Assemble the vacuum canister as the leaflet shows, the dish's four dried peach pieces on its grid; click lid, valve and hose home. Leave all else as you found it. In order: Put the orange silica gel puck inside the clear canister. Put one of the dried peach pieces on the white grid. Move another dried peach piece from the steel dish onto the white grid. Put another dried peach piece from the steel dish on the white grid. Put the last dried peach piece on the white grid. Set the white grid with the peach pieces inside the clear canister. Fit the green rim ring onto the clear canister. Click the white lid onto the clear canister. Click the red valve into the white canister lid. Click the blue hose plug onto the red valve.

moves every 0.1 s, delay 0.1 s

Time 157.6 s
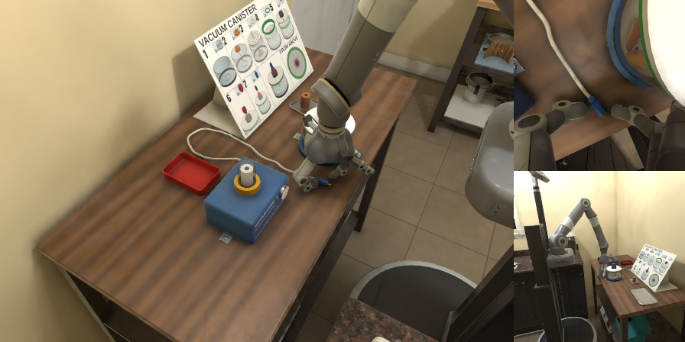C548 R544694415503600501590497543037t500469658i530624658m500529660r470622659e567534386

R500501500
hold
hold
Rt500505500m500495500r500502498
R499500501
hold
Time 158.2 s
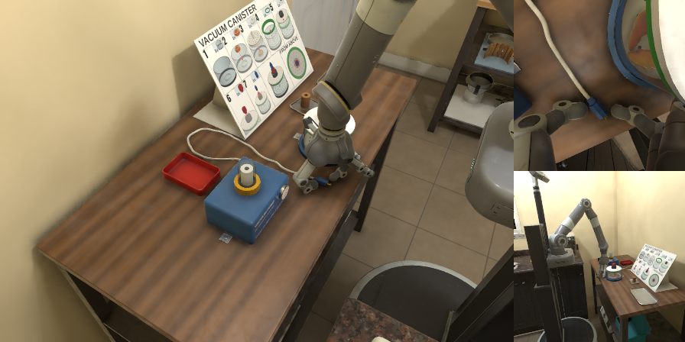C548 R544694416502600501590497543032t500471658i530624658m500527660r470622660e567534387

R499500501t500503500m500495500r500503497
Rt500498500m500495500
Rm500499500
R500501500t500500499i500500499m500499499r500503497
Rt500503499i500497503m500496498r500500499
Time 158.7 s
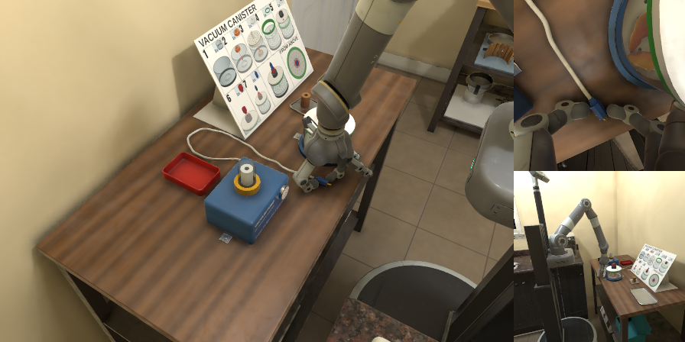C548 R544694416502600501590497543026t500472658i530624658m500522660r470621661e566534387

R500502500i500493506m500496498r500496503
Ri500494505m500497500r500496503
Rt500503500m500498500
Ri500494505m500497500r500500499
R500502500i500493506m500497498r500499500
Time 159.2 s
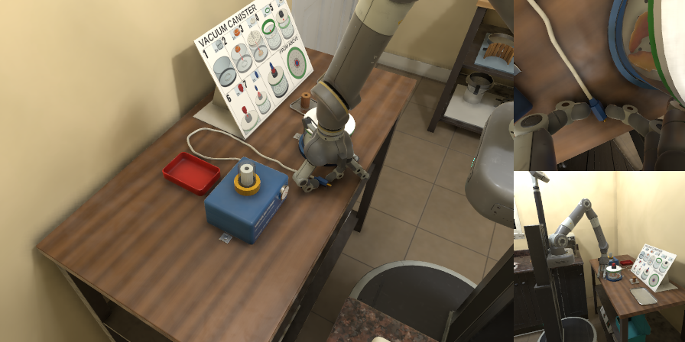C548 R544695416503600501590497543022t500474657i530619662m500520659r470612668e566534386

Rt500503499i500491506m500496498r500499501
Ri500491506m500495498r500499501
Rt500503499i500492506
Rr500499501
Rt500505499m500495499
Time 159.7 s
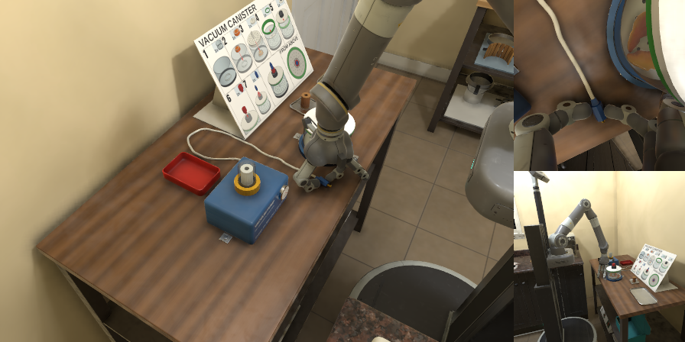C548 R544695416504600502591495542018t500476657i530612668m500517658r470610669e566535384

Ri500496503r500498501
Rt500505499
Rm500494498r500498501
Rm500493498r500495503
Rt500504499r500494503
